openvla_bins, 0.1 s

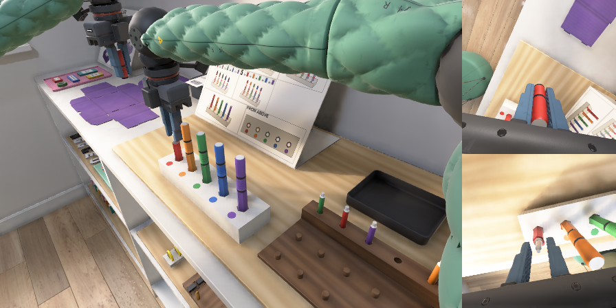R -126 -48 637, 7 83 56, 65 39 -65, 24. L -274 -212 724, 6 82 56, 54 -50 68, 17. Camera 435, -6 -82 -56

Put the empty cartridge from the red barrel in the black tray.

128 128 128 128 128 128 55 128 128 128 128 128 128 25
